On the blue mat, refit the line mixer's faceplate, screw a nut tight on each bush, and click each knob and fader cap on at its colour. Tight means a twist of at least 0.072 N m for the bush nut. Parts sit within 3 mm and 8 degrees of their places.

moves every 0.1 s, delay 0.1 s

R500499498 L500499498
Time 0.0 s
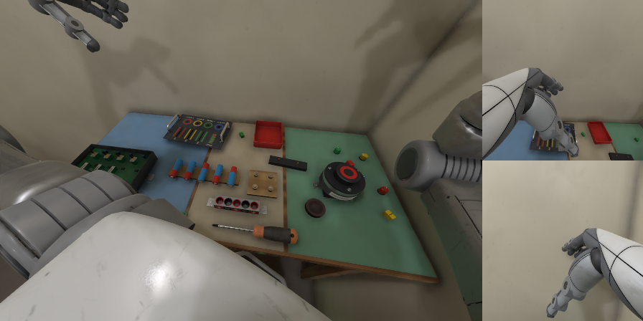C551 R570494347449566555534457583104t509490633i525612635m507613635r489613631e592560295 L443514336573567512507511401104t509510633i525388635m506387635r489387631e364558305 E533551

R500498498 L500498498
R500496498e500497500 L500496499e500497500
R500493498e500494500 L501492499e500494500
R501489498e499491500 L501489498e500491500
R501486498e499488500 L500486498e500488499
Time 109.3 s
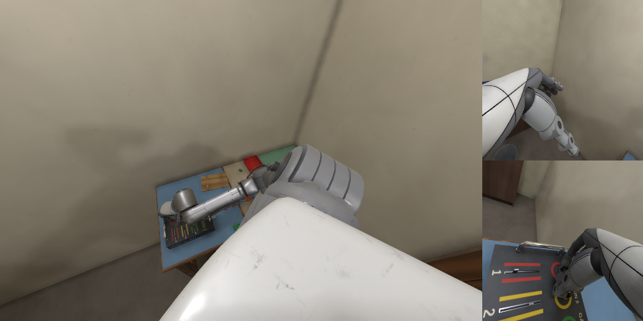C547 R416693330500600500401500516005t517535622i519564622m507549568r489547560e526626345 L396515173487567573599511508104t509510633i525388635m507387635r489387631e428559094 E442547

R501491499m500499503r500499503
Ri499501501m500499507r500498506
R501498500m500498508r500497507
Rm500499508r500498506
Rr500499505
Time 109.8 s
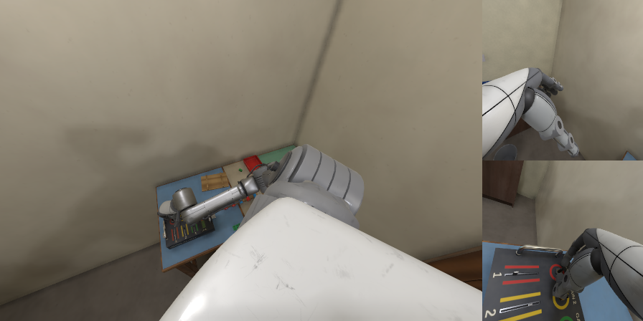C547 R416690329500600500401500516007t517534622i518567624m507547574r489544566e526625345 L396515173487567573599511508104t509510633i525388635m507387635r489387631e428559094 E442547

hold
Rt500501500i500498500m500501502
Rt501504500i501495500
hold
Rt500504501
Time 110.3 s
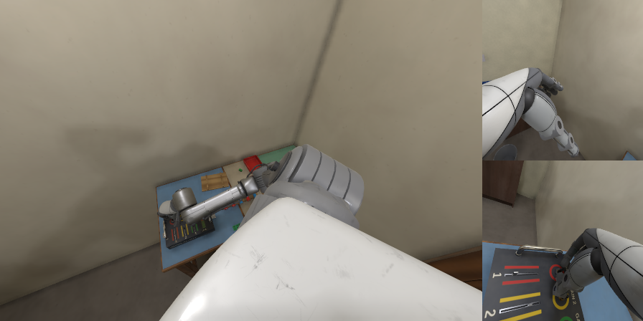C547 R416690329500600500401500516003t517536622i519564624m507547580r489543571e526625345 L396515173487567573599511508104t509510633i525388635m506387635r489387631e428559094 E442547

Rt500502500i500497499m500500499
Rt500500501i500499500m499500500
Rt500501500
Ri500501500m500500501
R501500500
R501503500
R501506500500504500500
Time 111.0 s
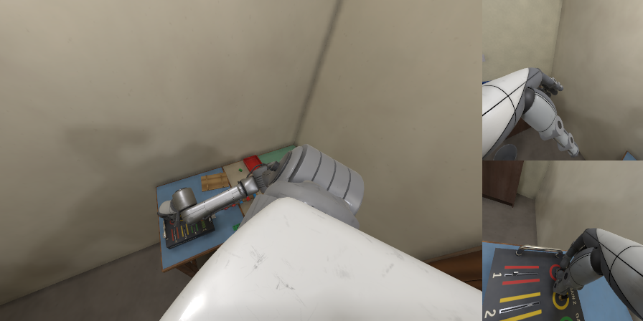C547 R416691329500600500401500516000t518539623i519563623m507547580r489543571e526626345 L396515173487567573599511508104t509510633i525388635m507387635r489387631e428559094 E442547

R501505500500523500500
R501504500500544500500e495537444
R502504500500554500500t500500501e484537433
R502503500501556499500e473529432
R502503499501556499500e462519439
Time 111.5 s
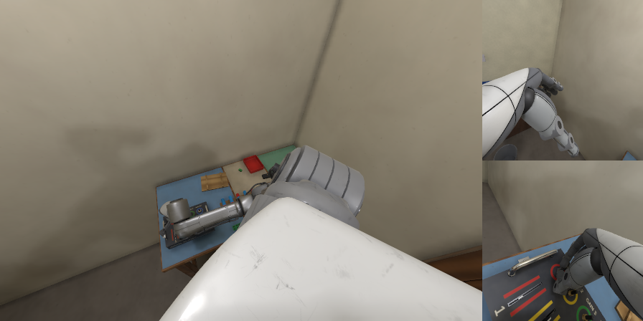C547 R415692329499600499423500564000t518539621i519563623m507547580r489543571e523638326 L396515173486567573599511508104t509510633i525388635m507387635r489387631e428559094 E442547

R501503499501556499500e455509456
R501503500501556499500t500499502
R501502500501552499500e449496461
R501499498501533499500
R501496499501509499500t500499502
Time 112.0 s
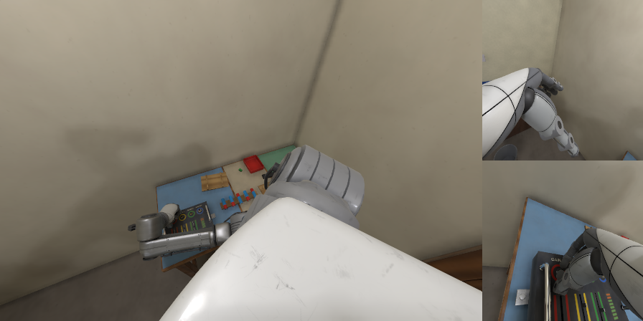C547 R416691329499600499515501599000t518539621i519563623m507547580r489543571e501642301 L396515173486567573599511508104t509510633i525388635m507387635r489387631e428558095 E442547

R502496502501480499500t500499502
R502497502501456500500t500499500e539503536
R503499501500446500500t500500499
R502499501499444500500e546494546
R501499501499444501500t500501499
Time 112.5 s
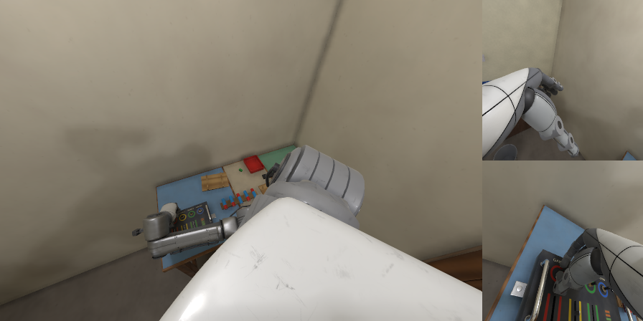C547 R416690329500600501472500596001t518538623i519563623m507547580r489543571e512642311 L397515173487567573599511508104t509510633i525388635m507387635r489387631e428558094 E442547

R500499500499444501500e533475561
R500499500499444501500
R501499501499448501500e510459565
R502502501498468501500
R501505501498492501500
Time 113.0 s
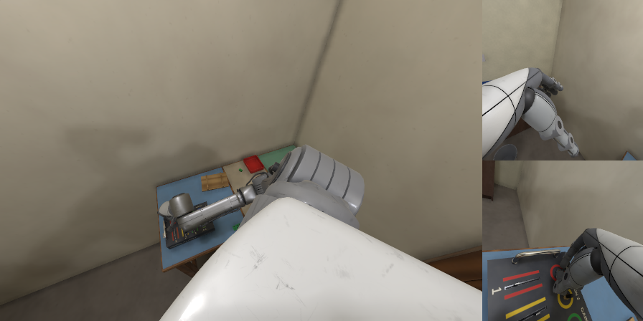C547 R416691329501600502403500526000t518539622i519563623m507547580r489543571e525628342 L396515173487567573599511508104t509510633i525388635m507387635r489387631e428559094 E442547

R501504500499521501500
R502503500499544500500t500500501
R502503499500554500500e485537433
R501503499501556500500t500499502
R501503499501556500500e463519442
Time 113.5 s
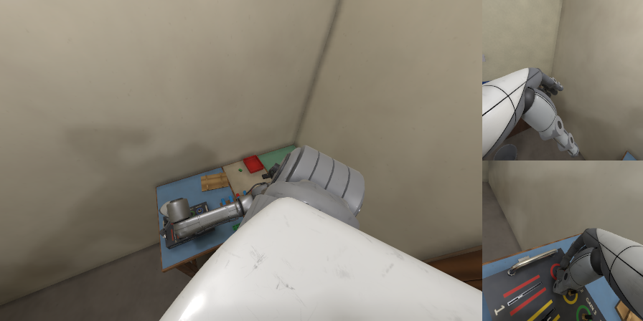C547 R416692329500600499423501564000t518539621i519563623m507547580r489543571e523638326 L396515173486567573599511508104t509510633i525388635m507387635r489387631e428559094 E442547

R502503499501557499500e455507461
R501503500501557499500t500499502e449500466
R501502500501552499500t500498503
R501499499501533498500
R501496499501509498500
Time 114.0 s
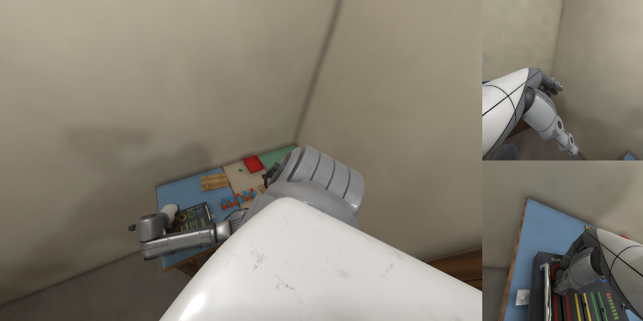C547 R416692329498600499515501599000t518539621i519563623m507547580r489543571e501642303 L396515173486567573599511508104t509510633i525388635m507387635r489387631e428559095 E442547

R501496502501479500500e518502518
R502497502500456500500e540502537
R503499501500447500500t500500499
R502499501500445501500
R501499501500444501500
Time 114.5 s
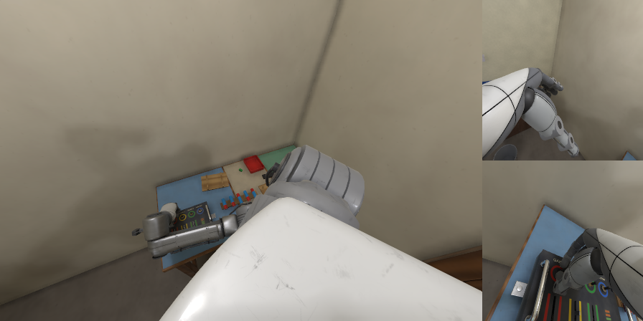C547 R416691329500600500472500596001t517538624i519563623m507547580r489543571e512641313 L397515173487567573599511508104t509510633i525388635m507387635r489387631e428558094 E442547

R500499500499444500500t500501499
R500499500499444500500e521464564
R501499501498448501500
R502502502498468501500
R501505501498492501500
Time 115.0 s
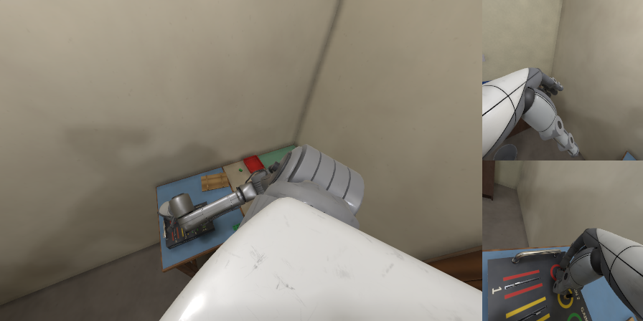C547 R416691329501600501403500526000t518539622i519563623m507547580r489543571e525627344 L396515173487567573599511508104t509510633i525388635m506387635r489387631e428559094 E442547

R501504499499521501500
R501503499499544501500e497538446
R501503500500554500500
R501503500500556500500i500498500e474532434
R502503500501557500500t500503500i501495498m500500497r500500498e464521440
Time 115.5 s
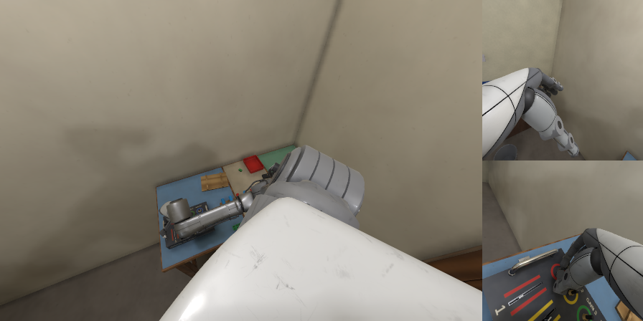C547 R416692329500600499423500564000t518539621i519563623m507547580r489543571e523636329 L396515173486567573599511508104t509510633i525388635m506387635r489387631e428559094 E442547

R502503500501557499500t500504499i501494497r500500497e455511448
R501503500501556499500t500503500i500496499m500500496r500500497
R501501499501552499500t500503500i500497499m500500497r500500497
R501497498501533499500t500504500i500497499m500500497r500500497e466496476
R501494499t500505499i501495498m500500497r500500497
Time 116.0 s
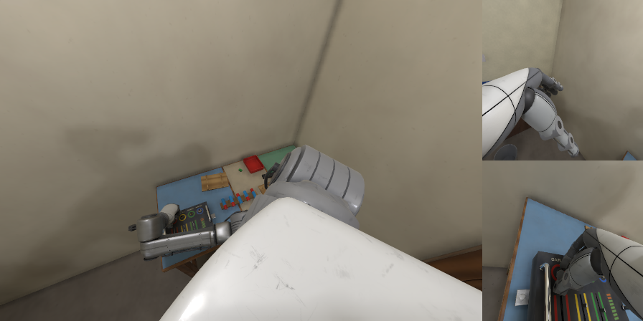C547 R416692329499600499515501599000t518539621i519561623m507547576r489543567e501642301 L396515173486567573599511508104t509510633i525388635m507387635r489387631e428559095 E442547

R502493501500503499500t500499501i500501500m500499504r500500505
Rt500498501
R502498500m500499504
Rm500501502
hold
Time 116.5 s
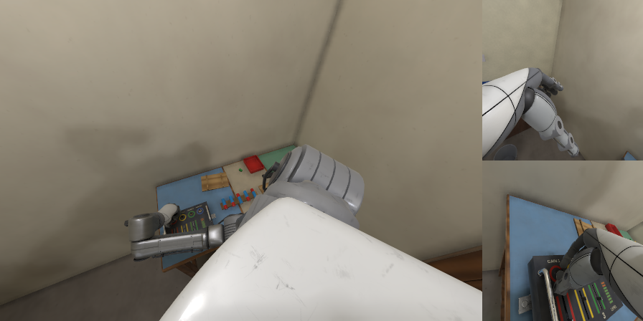C547 R417690329500600500526500597000t518539622i519563623m507546579r489543571e498641299 L397515173486567573599511508104t509510633i525388635m507387635r489387631e428558094 E442547

hold
R501500500500487500500
R501500500500469500500
R502501501500458500500e538502534
R502501501500455501500
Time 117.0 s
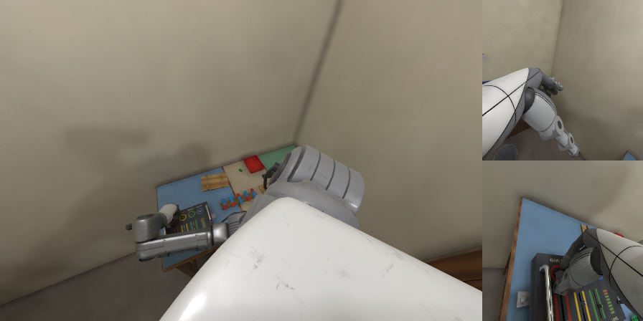C547 R417690329500600500504500600000t518539622i519563624m507547580r489543571e504642303 L397515173487567573599511508104t509510633i525388635m506387635r489387631e429559095 E442547

R502501501499455501500e537492545
R501500501499455500500
R501499501499455501500
R501499500499455501500e523475552
R501499500499456501500
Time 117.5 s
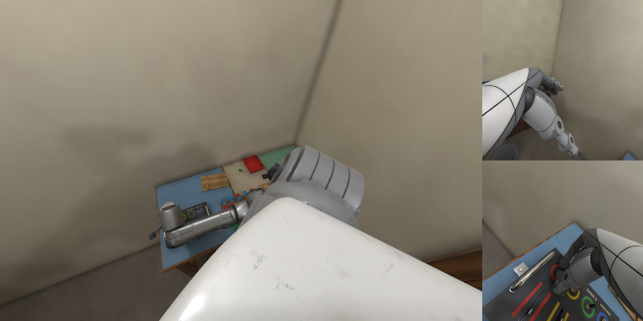C547 R416691329501600501429500570000t518539622i519563624m507547580r489543571e521637327 L396515173487567573599511508104t509510633i525388635m507387635r489387631e428559094 E442547

R501499501499456501500
R502501502498469501500
R501505502498487501500
R501505500499513500500e500512484
R502504500500539500500e498533454
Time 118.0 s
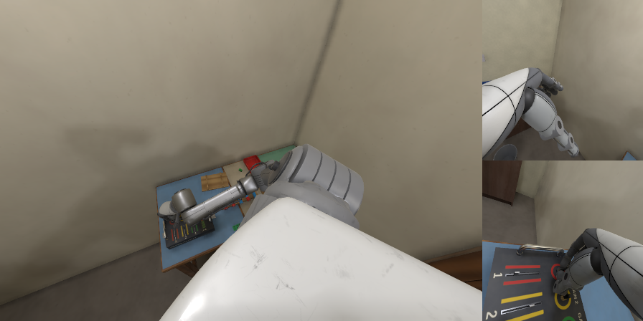C547 R416692329500600500401500516000t518539621i519563624m507547580r489543571e525624347 L396515173487567573599511508104t509510633i525388635m507387635r489387631e428559094 E442547

R502504500500552500500e490540437
R502503500500556500500t500500502e478535433
R502503500501557500500
R502504499501556499500t500499502e458514448
R502504500501556498500e451504460
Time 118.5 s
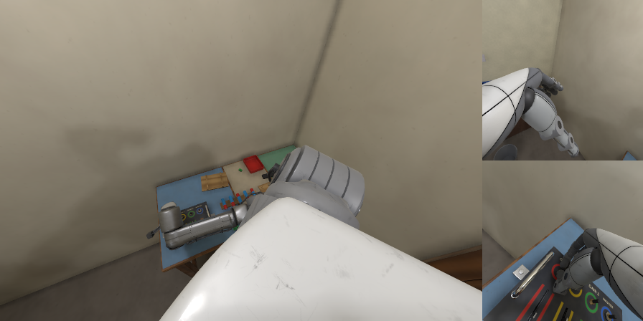C547 R416692329499600499451501587000t518540621i519563624m507547580r489543571e517641318 L396515173487567573599511508104t509510633i525388635m507387635r489387631e428559095 E442547

R501503500501556499500t499498503e448498460
R502500500501540499500
R502497500t499497503
R502496501501488499500i500499500
R502497501501462500500
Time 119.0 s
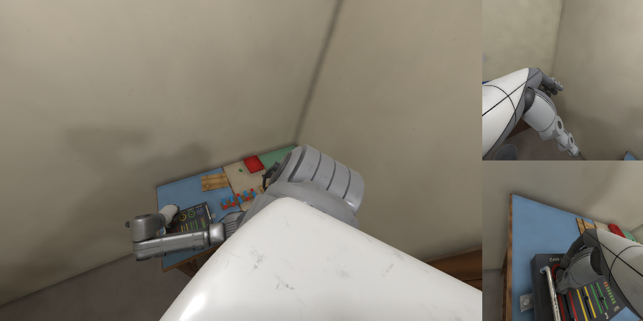C547 R417691329499600499525501597000t518540623i519563624m507547580r489543571e499641302 L396515173487567573599511508104t509510633i525388635m506387635r489387631e429559095 E442547

R503499501501448500500t500500499
R502499501500445500500
R501499501499445501500t500501499
R500500501499444501500t500501499e534476561
R500500501499444501500
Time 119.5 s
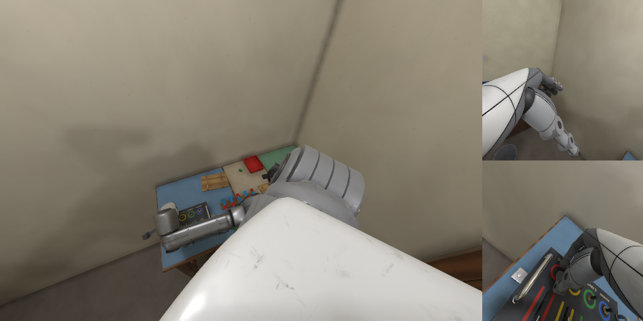C547 R416691329501600500440500580000t518538623i519563624m507547580r489543571e518639323 L396515173486567573599511508104t509510633i525388635m507387635r489387631e428559094 E442547

R501498501499444501500
R502500501498461501500
R502504502498484501500e499484520
R501505500499513501500e501511486
R502504500500539500500
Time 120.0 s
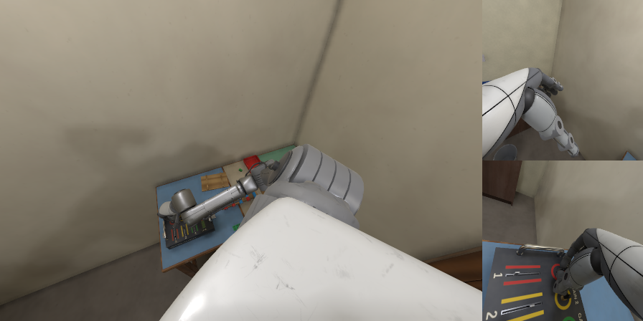C547 R416692329500600500401500516000t518539621i519563624m507547580r489543571e524624347 L396515173487567573599511508104t509510633i525388635m507387635r489387631e428559094 E442547

R502504500500552500500
R502503500500556500500t500499502e479535433
R502503500501556500500
R502504500501557499500e458515446
R502503500501557499500t500499502e451506453
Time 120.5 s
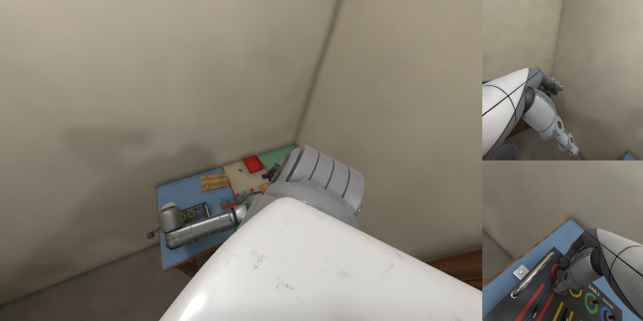C547 R416692329499600499450501587000t518540621i519563624m507547580r489543571e517641318 L396515173487567573599511508104t509510633i525388635m507387635r489387631e428559095 E442547

R502503500501556499500
R502501499501540499500t500498503
R502497499
R502496501501488499500e509501511
R502497501501462500500e533502532
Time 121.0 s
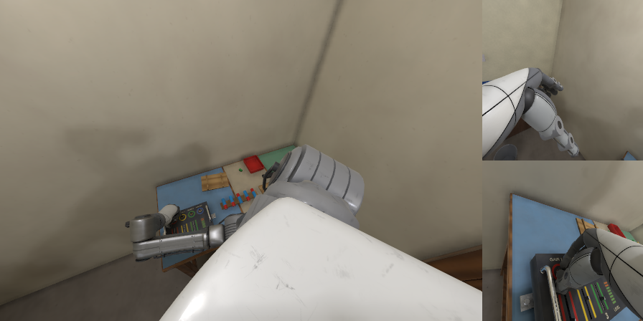C547 R417691329499600499524501597000t518540623i519563624m507547580r489543571e499642300 L396515173487567573599511508104t509510633i525388635m507387635r489387631e429558095 E442547

R503499501500448500500t500500499
R503499501500445500500
R501499501500444501500
R500499501499444501500
R500499501499445500500
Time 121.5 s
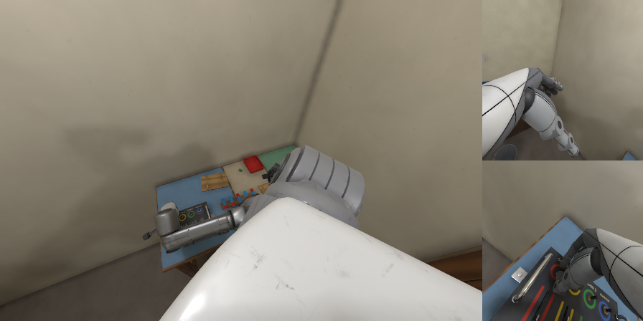C547 R416691329501600501440500580000t518539623i519563624m507547580r489543571e519639322 L396515173487567573599511508104t509510633i525388635m507387635r489387631e428559094 E442547

R501499501499445501500e512459565
R501501501498461501500
R502504502498484501500
R502505500498513501500
R501504500499539500500t500501500
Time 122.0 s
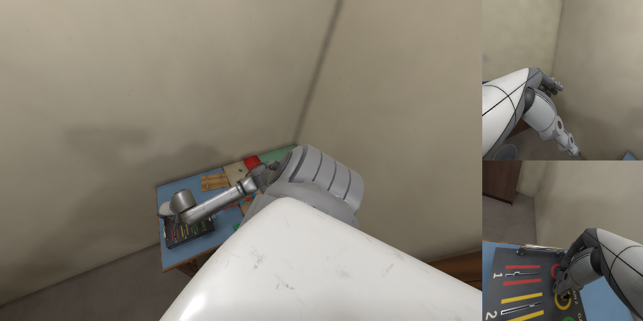C547 R416692328500600501401500516000t518538622i519563624m507547580r489543571e525625346 L396515173487567573599511508104t509510633i525388635m507387635r489387631e428559094 E442547

R501502500500552500500e489540436
R502501500501556500500
R502502500501557500500e466524437
R502502500501557499500e457513448
R502501500501557499500t501502500
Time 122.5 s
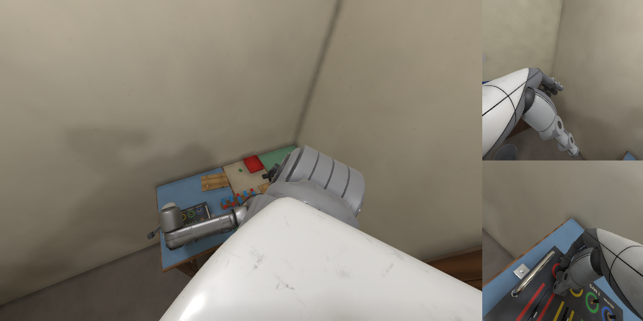C547 R416692329500600498450501587001t518538622i519563624m507547580r489543571e517641317 L396515173487567573599511508104t509510633i525388635m506387635r489387631e428559095 E442547

R501501499502556499500e447499454
R502497499502540498500t501503500
R502492499501517499500
R502492501t501503500
Rt500501500
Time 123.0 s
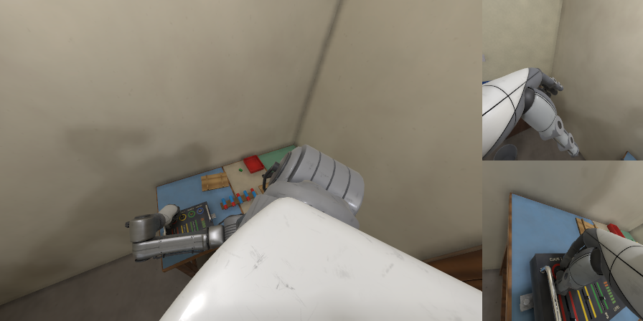C547 R417691329500600499525501597000t518539623i519563624m507547580r489543571e499642299 L396515173487567573599511508104t509510633i525388635m507387635r489387631e429558095 E442547

Rt500499500
hold
hold
R501499500
R501499500500493500500
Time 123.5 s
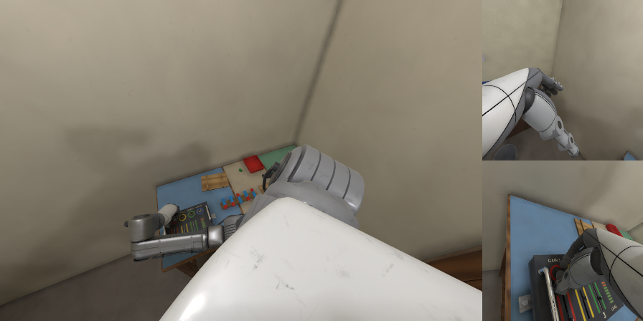C547 R417690329500600500525500597000t518539622i519563624m507547580r489543571e498641299 L396515173487567573599511508104t509510633i525388635m507387635r489387631e428558094 E442547

R501500501500473500500
R501501502500454500500e542502538
R502502501500446500500
R502501501499445501500e544488555
R502500501499444501500
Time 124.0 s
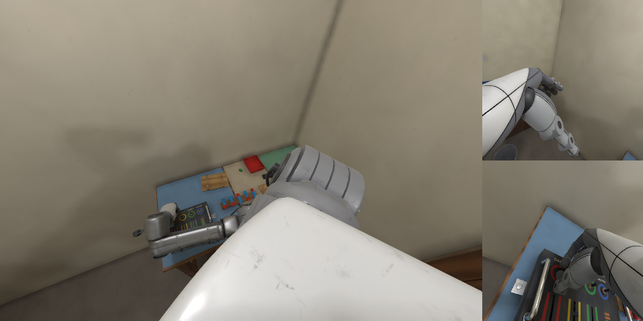C547 R416691329501600501468499595000t518539622i519563624m507547580r489543571e513642312 L397515173487567573599511508104t509510633i525388635m506387635r489387631e428558095 E442547

R501499500499444501500e530471564
R500499500498444501500
R501500501498451500500
R502503502498472501500
R501505501498498501500
